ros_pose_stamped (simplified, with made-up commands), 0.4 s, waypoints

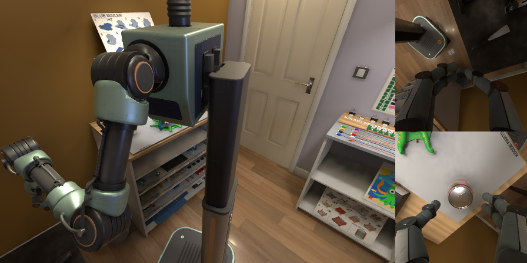R 604 -337 1016, -1 0 -100, -37 93 0, 79, tips 0 -49 146, 12 47 147, -12 47 147. L 371 336 1044, -4 -3 -100, 74 67 -4, 13, tips 0 16 145, 12 -15 147, -12 -15 147. Base. Camera -217 571 1625, 30 -79 -54, -93 -36 1
right_pose: {position: {x: 0.6035, y: -0.3373, z: 1.0161}, orientation: {x: 0.189, y: -0.982, z: 0.001, w: 0.003}}
right_gripper: {position: 0.0789}
right_thumb: {thumb_x: 0.0000, thumb_y: -0.0486, thumb_z: 0.1456}
right_index: {index_x: 0.0115, index_y: 0.0474, index_z: 0.1467}
right_middle: {middle_x: -0.0115, middle_y: 0.0474, middle_z: 0.1468}
left_pose: {position: {x: 0.3711, y: 0.3356, z: 1.0442}, orientation: {x: -0.406, y: -0.914, z: 0.019, w: 0.011}}
left_gripper: {position: 0.0134}
left_thumb: {thumb_x: 0.0000, thumb_y: 0.0159, thumb_z: 0.1454}
left_index: {index_x: 0.0115, index_y: -0.0145, index_z: 0.1467}
left_middle: {middle_x: -0.0115, middle_y: -0.0147, middle_z: 0.1466}
base: {forward: 0.0000, left: 0.0000, turn_left: 0.000}

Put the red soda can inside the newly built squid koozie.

right_pose: {position: {x: 0.6031, y: -0.3397, z: 0.9779}, orientation: {x: 0.189, y: -0.982, z: -0.001, w: -0.001}}
right_gripper: {position: 0.0792}
right_thumb: {thumb_x: 0.0000, thumb_y: -0.0492, thumb_z: 0.1455}
right_index: {index_x: 0.0115, index_y: 0.0477, index_z: 0.1467}
right_middle: {middle_x: -0.0115, middle_y: 0.0478, middle_z: 0.1468}
left_pose: {position: {x: 0.3710, y: 0.3356, z: 1.0442}, orientation: {x: -0.406, y: -0.914, z: 0.018, w: 0.011}}
left_gripper: {position: 0.0132}
left_thumb: {thumb_x: 0.0000, thumb_y: 0.0156, thumb_z: 0.1453}
left_index: {index_x: 0.0115, index_y: -0.0146, index_z: 0.1467}
left_middle: {middle_x: -0.0115, middle_y: -0.0140, middle_z: 0.1465}
